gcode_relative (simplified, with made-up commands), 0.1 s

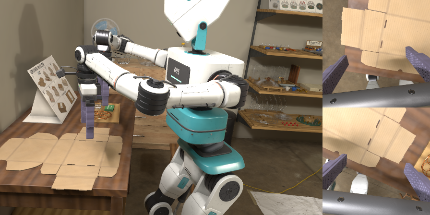R 399 -202 201, 0 0 -100, 0 -100 0, 128. L 497 39 174, 0 0 -100, 0 -100 0, 128. Base. Camera 624 1002 604, -37 -87 -33, -93 36 9

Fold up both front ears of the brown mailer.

M100 (base) 0.9 0.0 -2.6
